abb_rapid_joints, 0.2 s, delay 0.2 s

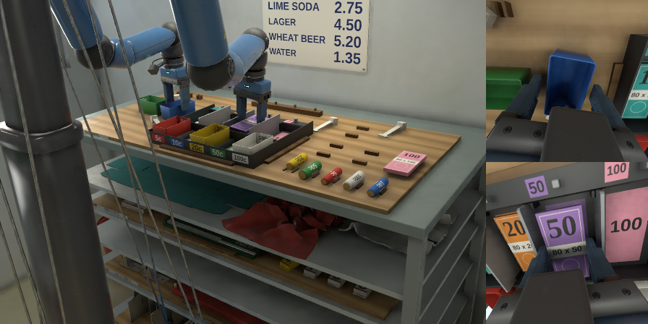R joints -20 13 83 5 -94 20, 489 -48 60, -1 10 -100, 0 -100 -10, 57. L joints 7 14 81 0 -95 -18, 521 273 57, 0 0 -100, -19 -98 0, 78. Torso joints 828. Base. Camera -600 -883 514, 72 58 -39, 61 -79 -5
T_ROB_R: MoveAbsJ [-19.6,12.7,83.3,5.4,-94.3,20.2], vmax, fine, tool0;
T_ROB_R: g_MoveTo 56.9;
T_ROB_L: MoveAbsJ [7.4,14.1,80.8,-0.1,-95.0,-18.4], vmax, fine, tool0;
T_ROB_L: g_MoveTo 78.0;
Set_torso [828.2];
Set_base [0.0,0.0,0.0];

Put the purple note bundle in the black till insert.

T_ROB_R: MoveAbsJ [-19.0,12.4,81.9,5.7,-92.5,19.4], vmax, fine, tool0;
T_ROB_R: g_MoveTo 46.9;
T_ROB_L: MoveAbsJ [7.4,14.1,80.9,-0.1,-95.0,-18.4], vmax, fine, tool0;
Set_base [0.1,0.2,0.0];
